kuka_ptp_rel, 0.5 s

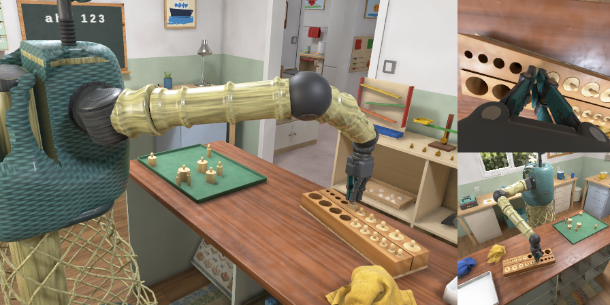R joints 109 49 44 76 -68 -64 28, 832 -506 106, -1 0 -100, -20 -98 0, 5. Torso joints 695. Base. Camera -284 -1191 727, 57 74 -36, 80 -60 3

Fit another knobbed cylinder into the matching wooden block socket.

PTP_REL {A1 -0.86, A2 -0.23, A3 -0.27, A4 -0.25, A5 0.08, A6 1.10, A7 -0.09}
GRIP(0.0)
